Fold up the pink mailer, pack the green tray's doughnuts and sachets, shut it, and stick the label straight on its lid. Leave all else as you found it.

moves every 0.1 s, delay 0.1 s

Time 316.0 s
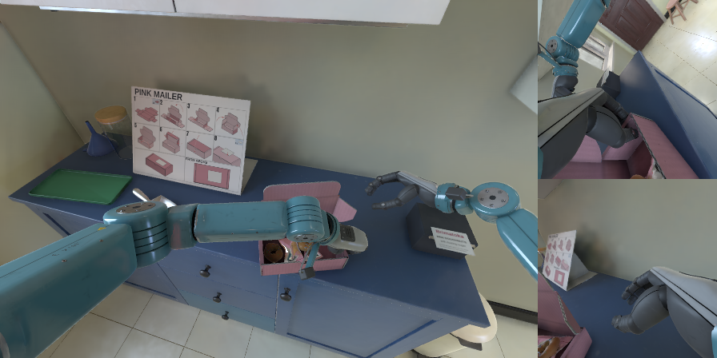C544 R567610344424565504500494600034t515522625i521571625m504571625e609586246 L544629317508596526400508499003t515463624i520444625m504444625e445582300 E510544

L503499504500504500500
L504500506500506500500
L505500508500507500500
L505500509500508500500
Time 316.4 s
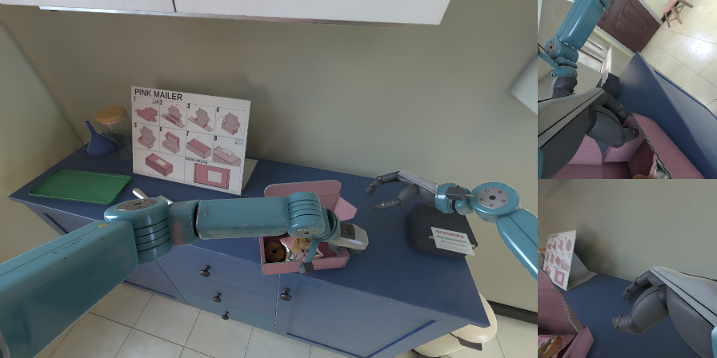C544 R567610344424565504500494600034t515522625i521571625m504571625e609586247 L546629319509596525400508505003t516463624i520444625m504445625e446579302 E510544

L506499509500508500500
L505499509500507500500
L504499507500506500500t501470486m501508496
L503499505500505500500
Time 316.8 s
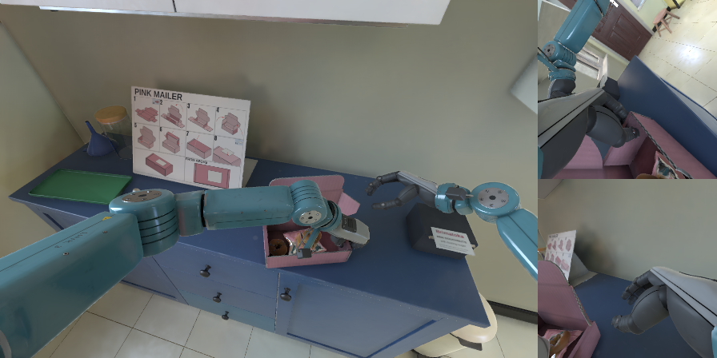C544 R567610344424565504500494600034t515522625i521571625m504571625e609586246 L548629323512596524402508516003t517463624i520444625m504446625e449576303 E510544

L502500503
L501500502
hold
Lt500471486i499523489
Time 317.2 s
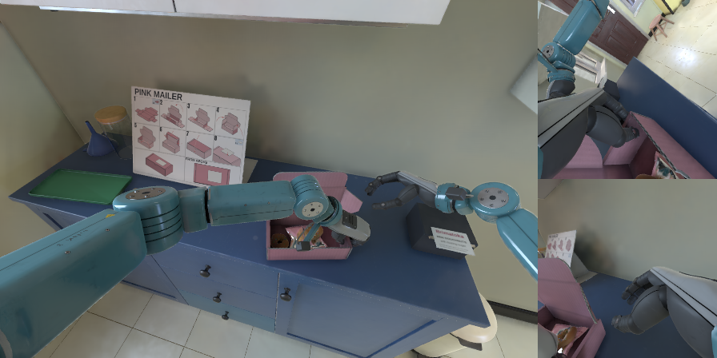C544 R567610344424565504500494600034t515522625i521571625m504571625e609586246 L549629324513596524402508519003t517463624i520444625m504446625e450576303 E510544

hold
hold
L500500500500501500500i497521490m501509495
hold
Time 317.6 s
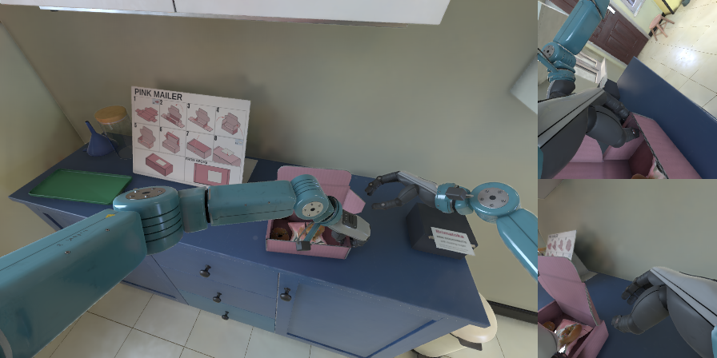C544 R567610344424565504500494600034t515522625i521571625m504571625e609586246 L549629324513596524402508519003t516463624i523445625m504445625e450576303 E510544

hold
hold
hold
hold
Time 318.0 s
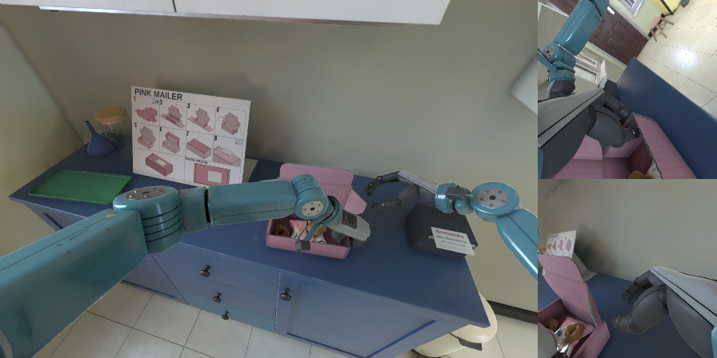C544 R567610344424565504500494600034t515522625i521571625m504571625e609586246 L549629324513596523402508520003t516463624i523445625m505444625e450576303 E510544

hold
hold
hold
hold
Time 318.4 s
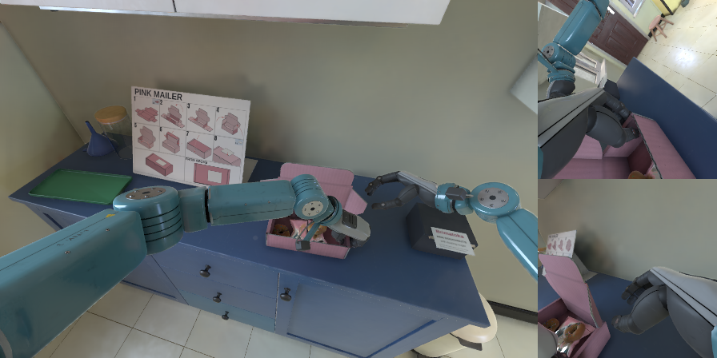C544 R567610344424565504500494600034t515522625i521571625m504571625e609586246 L549629324513596523402508520003t516463624i523445625m505444625e450576303 E510544

hold
hold
hold
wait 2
R495500500498501500500 L500502500
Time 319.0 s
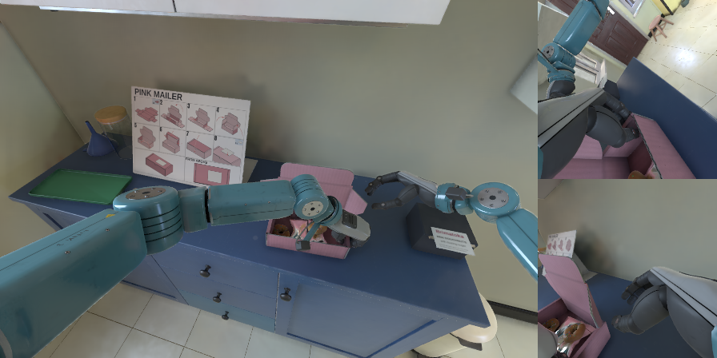C544 R567610344424565504500494600034t515522625i521571625m504571625e609586246 L549629324513596523402508520003t516463624i523445625m505444625e450576303 E510544

R489501500497502501500 L500504500t503464481i496525487m500514493
R488500500498502501500 L500505499t503462479i496526486
R490501500499502500500 L500507499500500500500t504462479
R493500500500502500500e502498498 L500507500m498514493
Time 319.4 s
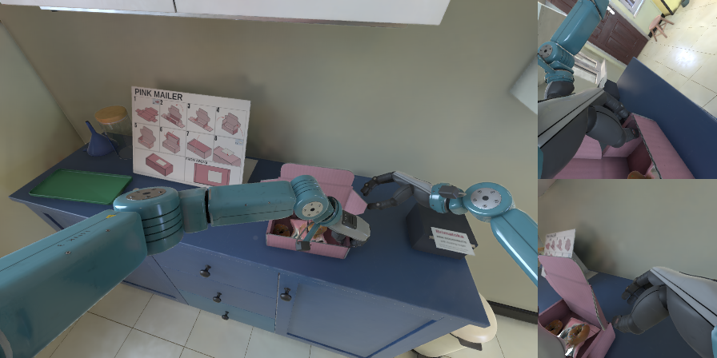C544 R563611344424565504503497600034t515522625i521571625m504571625e609587247 L549629324514596524402509520003t516463624i521445625m507445625e451576303 E510544

R493500499500502500500 L499508500i498526486
R493501495500504500500
R491502491500507500500
R489501490500509501500
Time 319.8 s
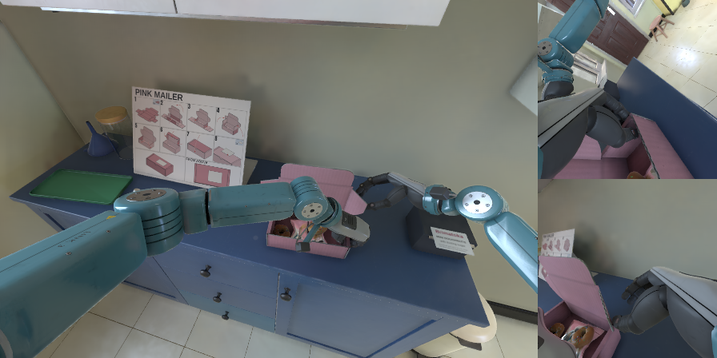C544 R560611343424565508508497600033t515523624i521571625m504571625e611587244 L549630324514596524402509520003t515463624i521445625m503445625e451577303 E510544

R488501492500509501500
R487501496500507500500
R487500499t501499500
R487500502
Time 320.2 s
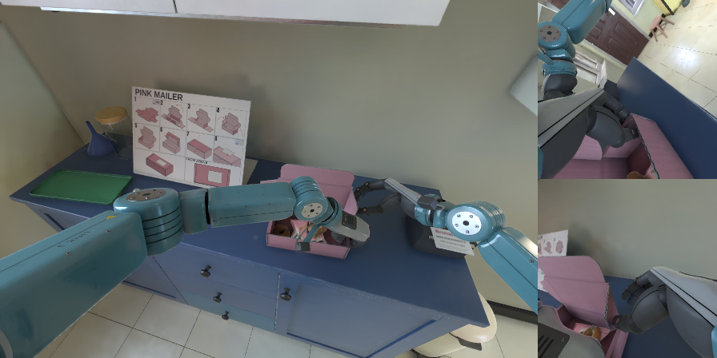C544 R555611341426565517519497598033t514523624i521571625m504571625e611589240 L549630324514596524402509520003t515463624i521445625m503445625e451577303 E510544

R488500503500500501500t501498500
R493500502
R497500501
Rt502499500
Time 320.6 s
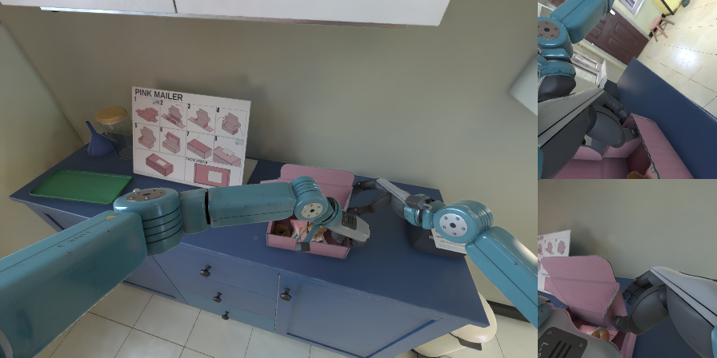C544 R551611341425564517519497598034t514522624i521571625m504571625e609590242 L549630324514596524402509520003t515463624i521445625m503445625e451577303 E510544

hold
R500501501t502502500i500497500m500497500
R496501501501500500500t501505500i500495500m500495500
R493501501502499499500i500495500m500495500
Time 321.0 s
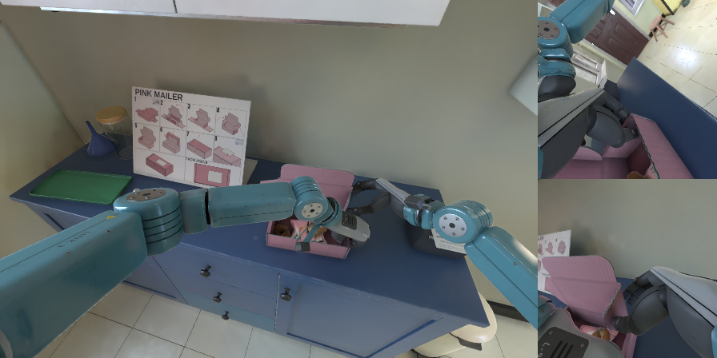C544 R551611341425564517519496598031t515523624i521568625m504569625e609590242 L549630324514596524402509520003t515463624i521445625m503445625e450577303 E510544

R492501502502499499500t500504500i500495500m500495500
R492501504501500500500t500504500i501500500m500499500
R492501504t501505500i500501500
R493501504t501500500i500498500m500499500
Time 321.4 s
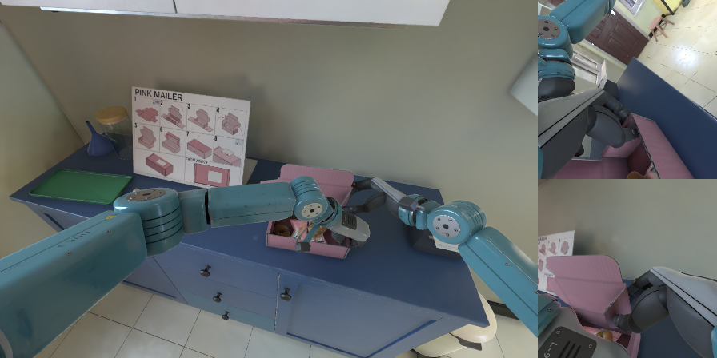C544 R547611342425564518519494598024t514527624i521567626m504566626e607592243 L549630324514596524402509520003t515463624i521445625m503445625e450577303 E510544

R496501505t501505499i500494499m500497499
R497501505
R497501505t501505499i500495499m500497499
R498501504t501505499m500497500
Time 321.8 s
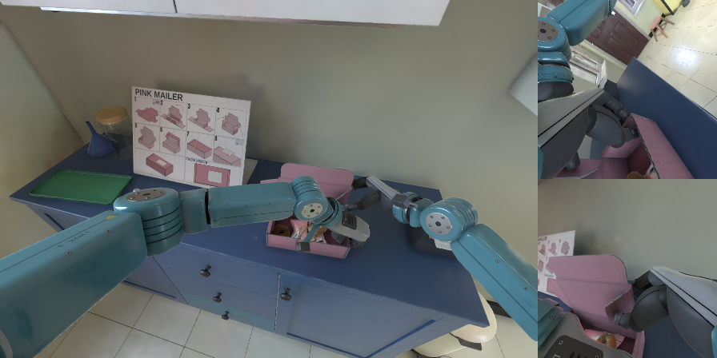C544 R546611343425564518519494598018t515530624i521562625m504563625e605592245 L549630324514596524402509520003t515463624i521445625m503445625e450577303 E510544

Rt501505499i500496499
Rt501507498i500496499m500497499
Rt501508498i500495499m500497499
hold
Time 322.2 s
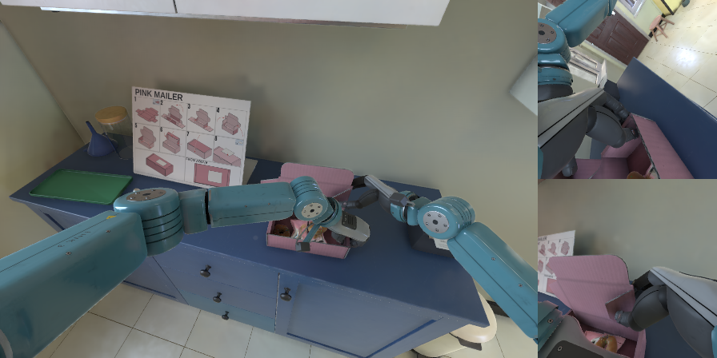C544 R546611344425564518519494598013t515532623i521560625m504560624e605592245 L549630324514596524402509520003t515463624i521445625m503445625e451577303 E510544

R500500501t501508498i499494498
Rt501509498i499494498m500497499
Ri500494498
Ri500494498m500497499
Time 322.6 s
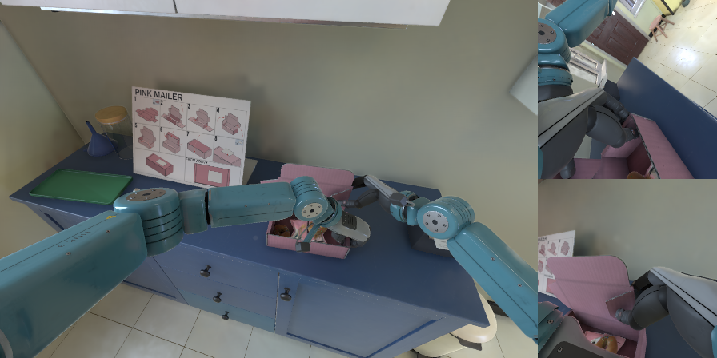C544 R546611344425564518519494598007t516536623i521557624m504558624e605592245 L549630324514596524402509520003t515463624i521445625m503445625e451577303 E510544

Rt500507498i500494499m500497500
hold
Rt499507498i500495499m500497500
Rt499508498i500494498m500496499
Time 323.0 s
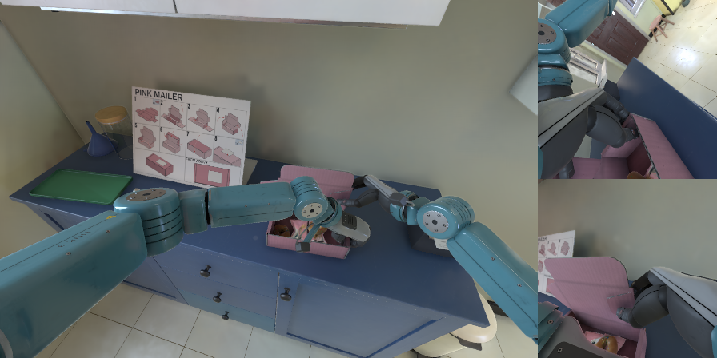C544 R546611344425564518519494598003t516537623i521555624m504556624e605592245 L549630324514596524402509520003t515463624i521445625m503445625e451577303 E510544

hold
Rt500509497i499494498
Rm501496499
hold
Ri500493498
Rt499510497m500496498 Lt506462479i498527485m502514492
hold
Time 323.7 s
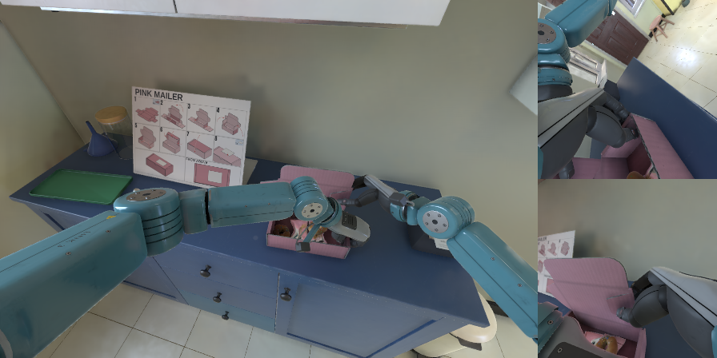C544 R546611344426564518519494598002t515538623i521554624m505555625e605592245 L549630324514596524402509520003t515463624i521445625m504445625e451577303 E510544

hold
hold
R501501499t500508497i500496498m500497498
R502501498t500503499i500498499m500499499
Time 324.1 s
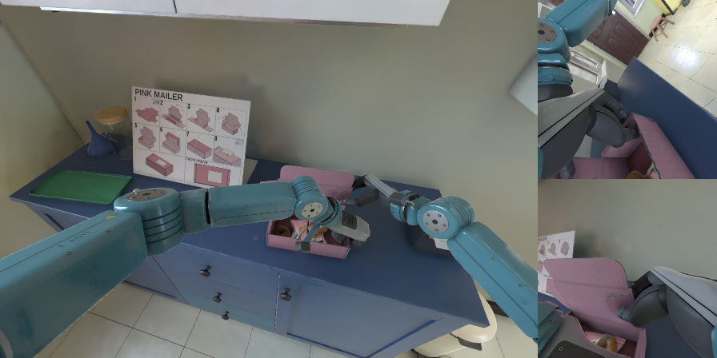C544 R546611344425564518519494598002t515537624i521554625m504555624e605592245 L549630324514596524402509520003t516463624i521446625m509445625e451577303 E510544

R503501497t500499500i500501500m500501500
R503501496t500498500i500501500m500501500
R505501496t500498500i500502500m500501500
R506501496t500498500i500501500m500501500
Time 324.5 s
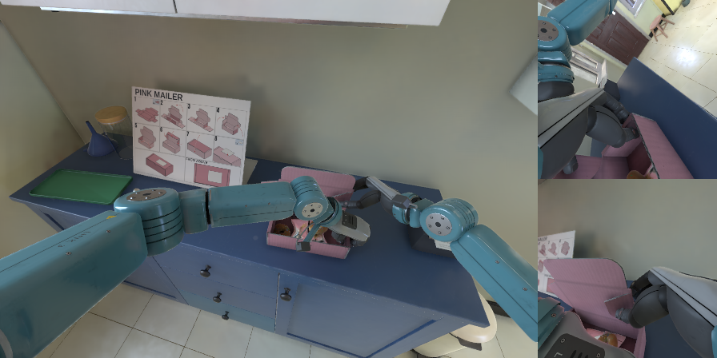C544 R547611342425564518519494598010t515533624i522558625m504559626e606592243 L549630324514596524402509520003t516463624i521446625m509444625e451577303 E510544

R508501496t500496500i500505500m500506500 Lt506462478
R510501496t500489500i499512500m500512499 L498508500
R512501497t500486500i499514499m500514499
R514500497t500489500i499511499m500509500
